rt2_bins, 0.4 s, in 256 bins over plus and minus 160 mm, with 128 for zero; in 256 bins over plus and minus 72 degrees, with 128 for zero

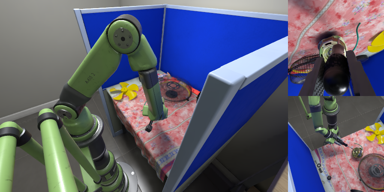R 345 -62 141, 40 54 -74, -76 65 6, 32. Camera 47 -410 646, 42 63 -65, 83 -56 0

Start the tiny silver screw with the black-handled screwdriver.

0 128 128 128 128 128 128 252
